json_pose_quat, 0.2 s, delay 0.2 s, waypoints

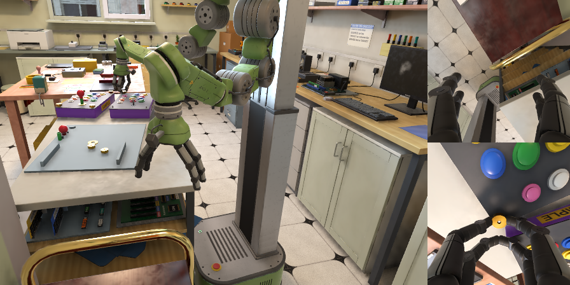R 455 -658 70, 11 -9 -99, 67 74 0, 18, tips 18 -16 145, 18 18 146, -18 4 141, -18 -4 141. L 416 461 139, 0 0 -100, 79 -62 0, 126, tips 18 74 147, 18 -74 147, -18 -74 147, -18 74 147. Base. Camera 536 1050 494, -33 -85 -41, -94 34 3
{"right": {"position": [0.455, -0.658, 0.070], "rotation": [0.065, 0.358, 0.931, -0.023], "gripper": 0.018, "thumb": [0.018, -0.016, 0.145], "index": [0.018, 0.018, 0.146], "middle": [-0.018, 0.004, 0.141], "ring": [-0.018, -0.004, 0.141]}, "left": {"position": [0.416, 0.461, 0.139], "rotation": [0.000, -0.899, -0.438, 0.000], "gripper": 0.126, "thumb": [0.018, 0.074, 0.147], "index": [0.018, -0.074, 0.147], "middle": [-0.018, -0.074, 0.147], "ring": [-0.018, 0.074, 0.147]}, "base": [0.000, 0.000, 0.000]}

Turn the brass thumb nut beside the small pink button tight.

{"right": {"position": [0.446, -0.664, 0.072], "rotation": [0.051, 0.658, 0.750, -0.047], "gripper": 0.003, "thumb": [0.019, 0.025, 0.117], "index": [0.018, -0.037, 0.099], "middle": [-0.018, -0.036, 0.106], "ring": [-0.018, 0.036, 0.106]}, "left": {"position": [0.417, 0.462, 0.138], "rotation": [-0.002, -0.899, -0.438, 0.000]}, "base": [0.001, 0.000, 0.000]}
